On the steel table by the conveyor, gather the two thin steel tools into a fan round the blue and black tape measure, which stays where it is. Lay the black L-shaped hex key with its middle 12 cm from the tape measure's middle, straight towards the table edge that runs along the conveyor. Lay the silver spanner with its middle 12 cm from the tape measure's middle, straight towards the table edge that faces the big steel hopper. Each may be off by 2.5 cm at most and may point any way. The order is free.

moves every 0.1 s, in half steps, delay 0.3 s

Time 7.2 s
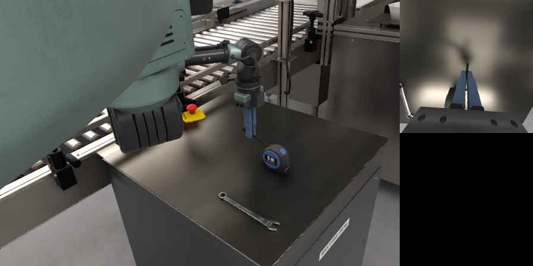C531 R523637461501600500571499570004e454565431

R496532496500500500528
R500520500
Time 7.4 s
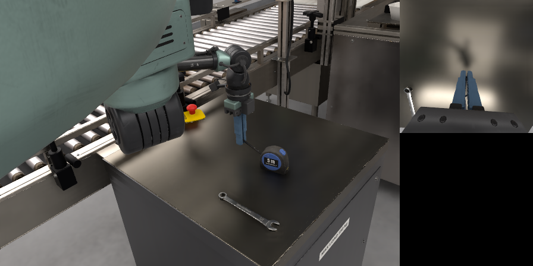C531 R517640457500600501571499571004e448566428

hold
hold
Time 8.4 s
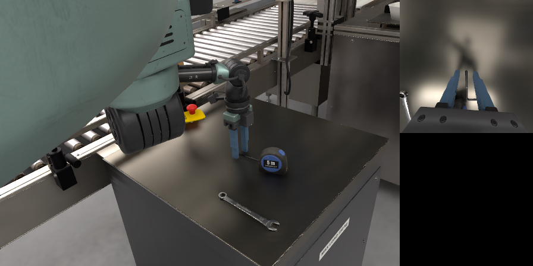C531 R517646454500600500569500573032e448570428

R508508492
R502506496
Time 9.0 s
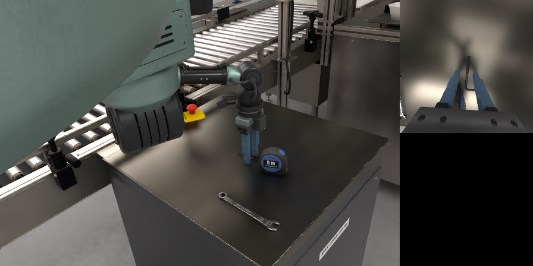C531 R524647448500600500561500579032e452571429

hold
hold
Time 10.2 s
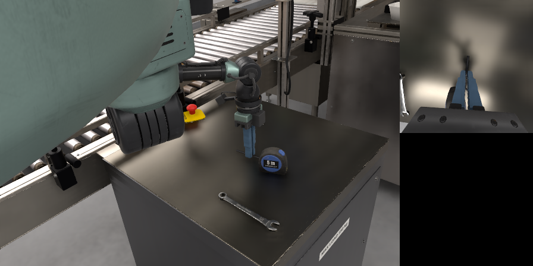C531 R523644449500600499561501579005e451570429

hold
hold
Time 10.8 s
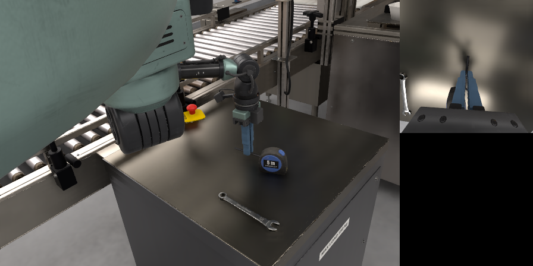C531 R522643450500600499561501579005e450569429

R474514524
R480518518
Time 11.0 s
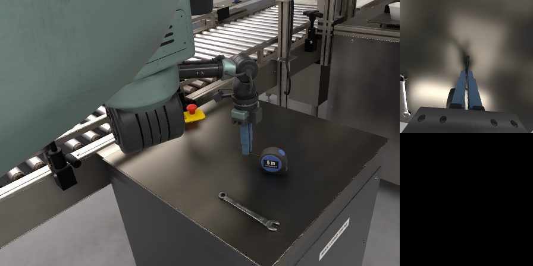C531 R521643451500600500561500579005e450569429

R486518512
R494514504
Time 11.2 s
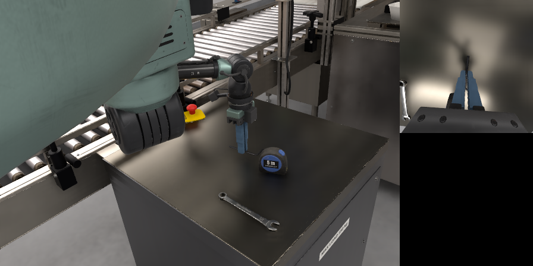C531 R518644454500600500561500579005e448569428

R498508500500500500527
R500504500e502494502
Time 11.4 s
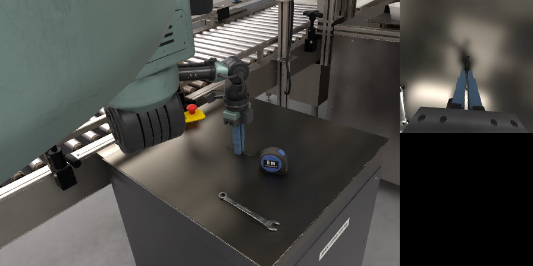C531 R516646456500600500561500579005e447570427

hold
hold
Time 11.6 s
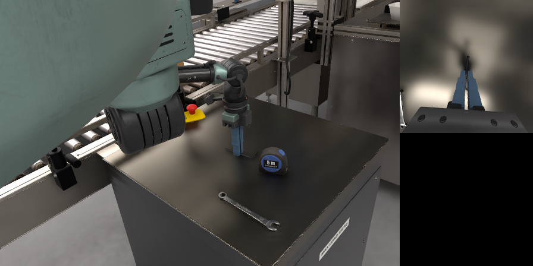C531 R515647456500600500561500579005e446571427

hold
hold
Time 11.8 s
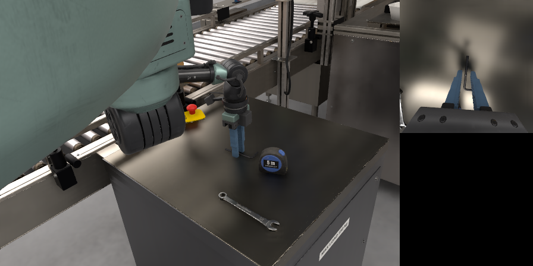C531 R515647456500600500561499579027e446571427

R500490496500498502540
R502478490498494502540
R512472474500488500535
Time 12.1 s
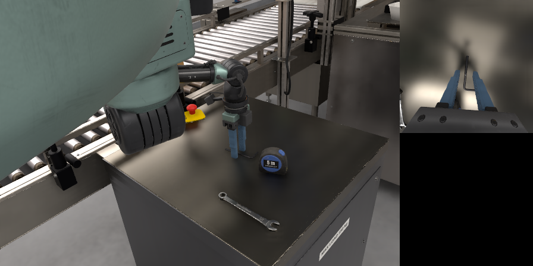C531 R515647456500600500561500579031e447570427

R522474454500484500500
R534484438500480500500
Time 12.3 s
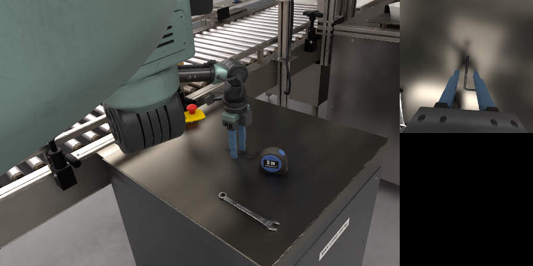C531 R515646456500600500561500580041e447570427

R544494432500478500500
R552504440500482500500e536506512
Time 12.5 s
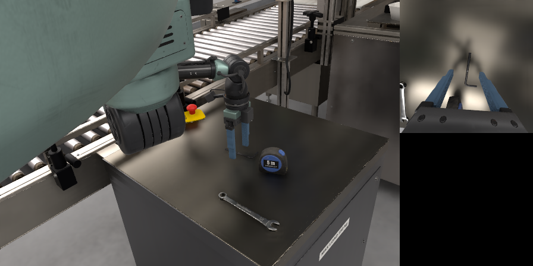C531 R516643453500600500557500582070e447569428

R556512450498486500500e548508514
R550512466498490500500
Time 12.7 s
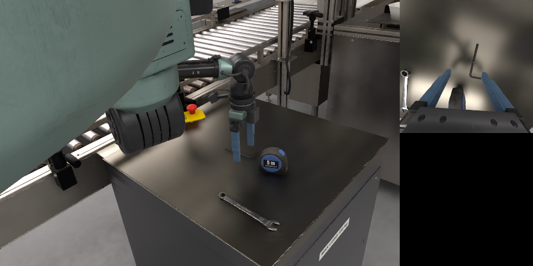C531 R520641447500600500551500586076e448569428

R542508478500494500500
R528504488
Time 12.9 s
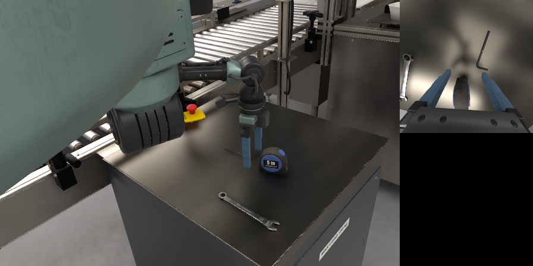C531 R526641440500600501545500590076e452569429

R516504492
R508502496
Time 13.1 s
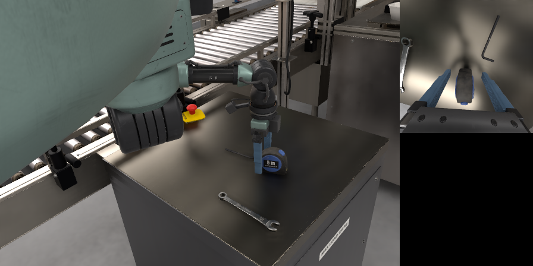C531 R531643436499600500541500591076e457571431

hold
hold
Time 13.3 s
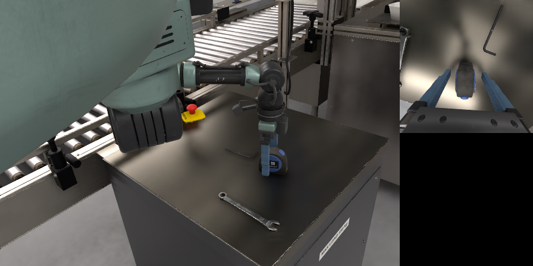C531 R535643434499600500540500592076e460571431

R500500500500500500460
R500500500500500500460
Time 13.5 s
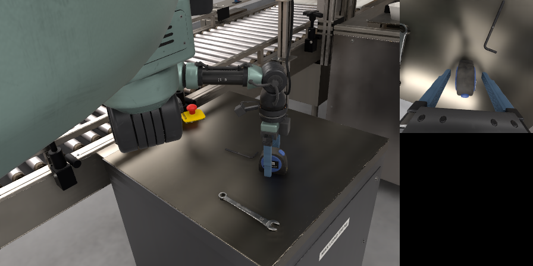C531 R536644434499600500540500592076e461572432

R500500500500500500460
R500500500500500500470
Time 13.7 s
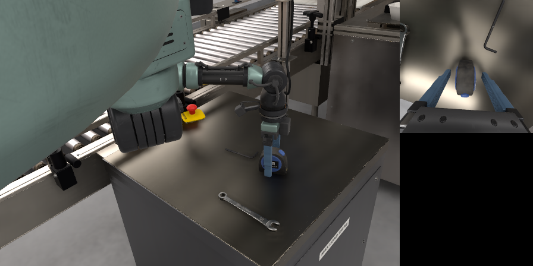C531 R536644434499600500540500592076e461572432

hold
hold
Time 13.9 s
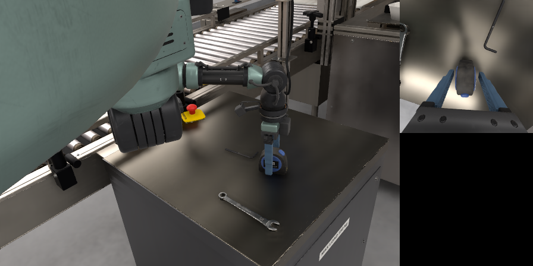C531 R536644434499600500540500592054e461572432

hold
R500496502500506500500
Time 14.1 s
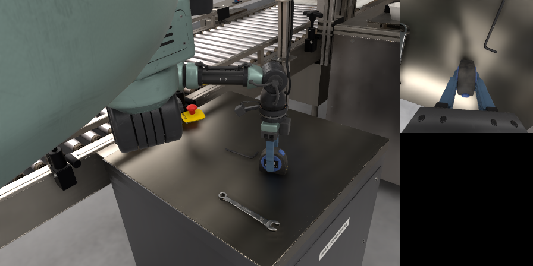C531 R536644434499600500540500592032e461572432

R502492504500514500500
R506490506500524500500
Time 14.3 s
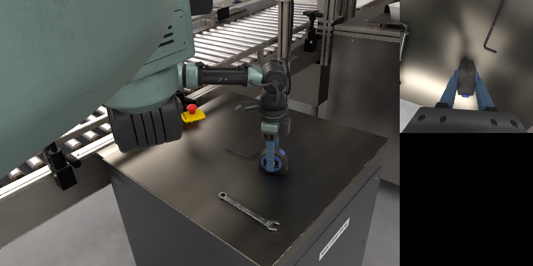C531 R536644434500600500540500592032e461572432

R508494508500532500500
R510498510500536500500
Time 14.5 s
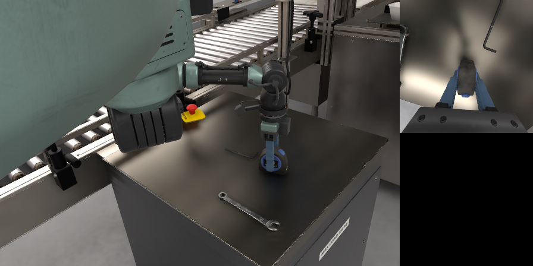C531 R536643434499600500543500590032e461572432

R508500510500534500500
R506502508500524498500
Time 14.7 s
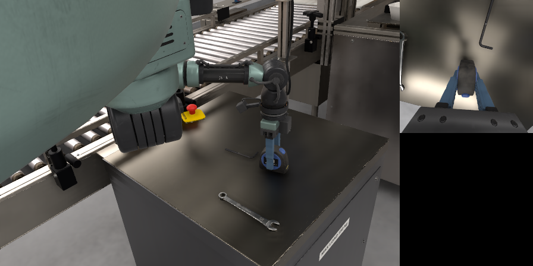C531 R537643435499600500552500585032e462571432

R504506504500516498532e504492502
R502504502500508500500
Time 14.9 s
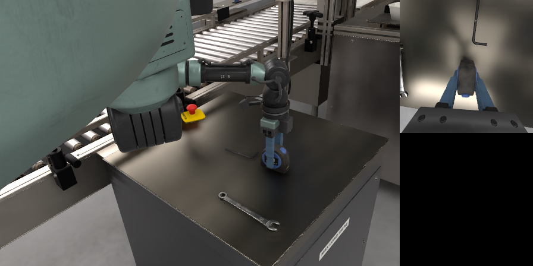C531 R538643436499600500563500577032e463571432

R500502500
hold
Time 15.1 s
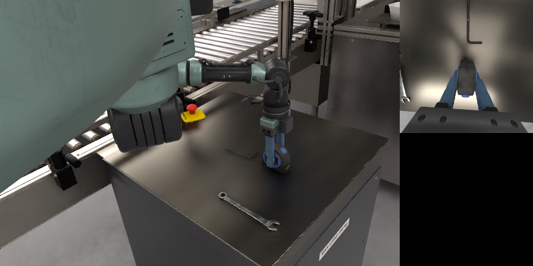C531 R538643437500600500569500572033e463571432

hold
hold
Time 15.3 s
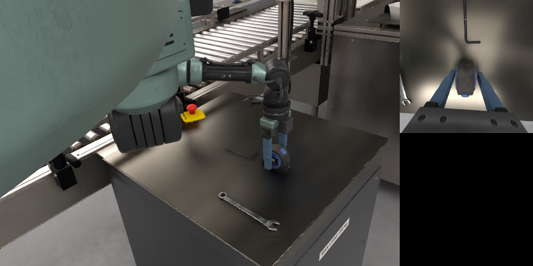C531 R538643437500600500571500571061e464569432

R500476500
R500450498
R498426498502500502500
